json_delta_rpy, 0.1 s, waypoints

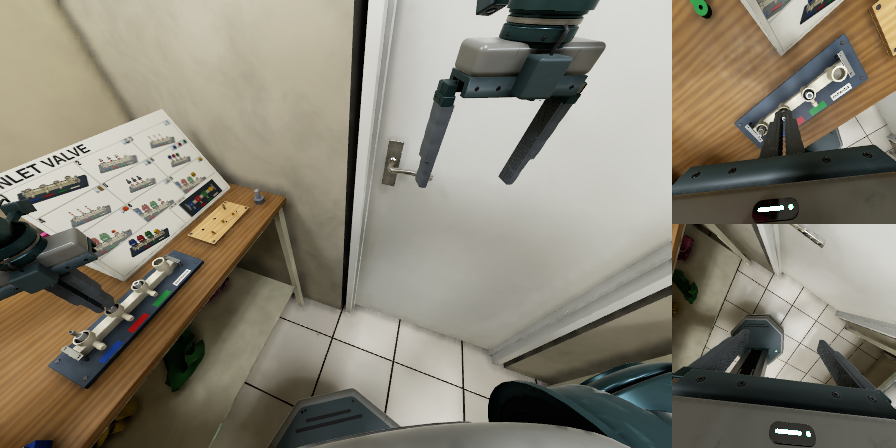R 391 -267 316, 0 0 -100, -12 -99 0, 128. L 416 419 75, 0 0 -100, 50 -87 0, 6. Base. Camera 133 -13 514, 69 -12 -72, -18 -98 0

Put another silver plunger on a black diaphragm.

{"right": {"position": {"x": -0.3, "y": -0.2, "z": 0.1}, "rotation": {"roll": 0.0, "pitch": 0.1, "yaw": 0.8}}, "left": {"position": {"x": 0.3, "y": -0.1, "z": -1.3}, "rotation": {"roll": -0.1, "pitch": -0.2, "yaw": -0.4}}, "base": {"forward": 0.0, "left": -0.1, "turn_left": -0.1}}
